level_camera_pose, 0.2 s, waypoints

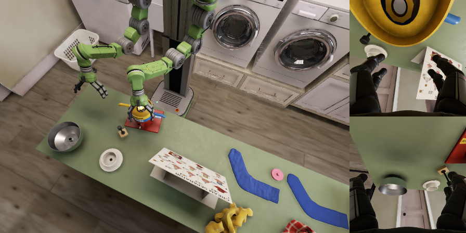R -490 891 573, -9 89 -45, 98 0 -19, 126, tips 19 -90 137, 18 89 137, -18 89 137, -18 -89 137. L -160 861 402, 3 88 -48, 100 0 5, 102, tips 19 61 147, 18 -57 147, -18 -57 148, -18 57 147. Base. Camera 1080, 3 90 43, 100 -3 0
R378723393491589455598500481126t500500500i500500500m500500500r500500500 L460715351503588452600500505102t500500500i500500500m500500500r500500500 B500500500

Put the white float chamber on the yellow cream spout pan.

R377723393i500501500 L460715351503588452600500505106t500499499i500496500m500497499r500504499 B502505495
